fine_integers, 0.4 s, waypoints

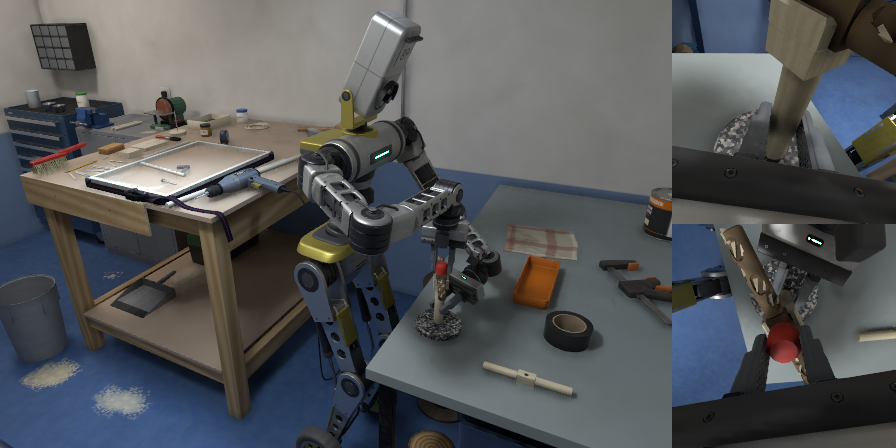R 350 -87 193, 0 -1 -100, 97 22 -1, 31. L 349 -90 69, -33 -88 -33, -94 35 0, 26. Base. Camera 794 -1154 845, -54 73 -42, 81 58 -3
35025,-8743,19281,19554,24576,-127,3065,34939,-8958,6923,11331,-16359,8061,2551,0,0,0

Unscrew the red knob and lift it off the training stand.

35020,-8745,19465,7119,30554,-104,0,34888,-8973,6895,11398,-16328,8101,4,28,3,-1
